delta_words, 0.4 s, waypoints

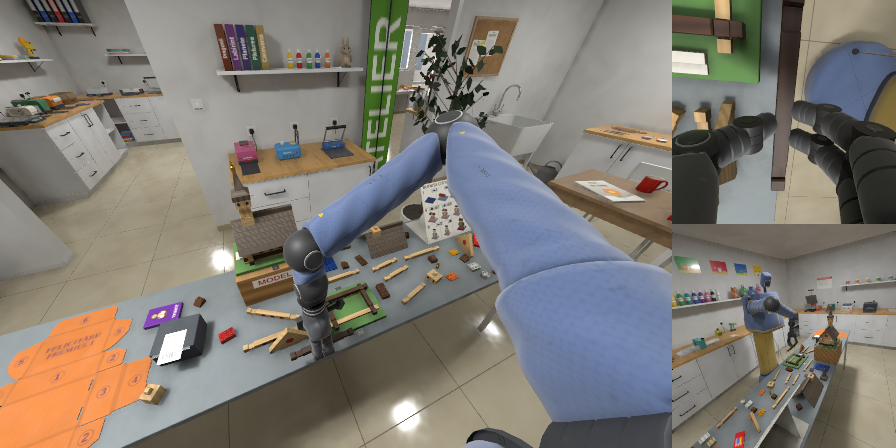R -54 683 313, 1 100 -4, 41 -4 -91, 10, tips 0 -17 175, 15 15 177, -15 15 178. Base. Camera 777, 0 61 79, 100 0 0

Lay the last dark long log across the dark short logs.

R right 76 down 6 away 84 tipaway 0 close 10t500525487i500481492m500479491 B500500500
